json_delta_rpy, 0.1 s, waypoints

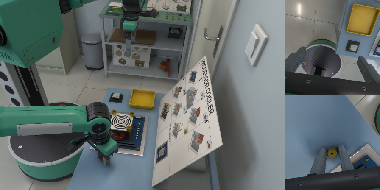R 651 -341 13, 0 -1 -100, -94 34 -1, 27. L 560 94 225, 0 0 -100, 26 -97 0, 110. Camera 909 -684 675, -26 71 -66, 93 37 4

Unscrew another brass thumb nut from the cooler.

{"right": {"position": {"x": 0.1, "y": -0.1, "z": 15.0}, "rotation": {"roll": 0.1, "pitch": -0.2, "yaw": -11.2}}, "left": {"position": {"x": -0.1, "y": 0.9, "z": 0.0}, "rotation": {"roll": 0.1, "pitch": -0.2, "yaw": -0.5}}}
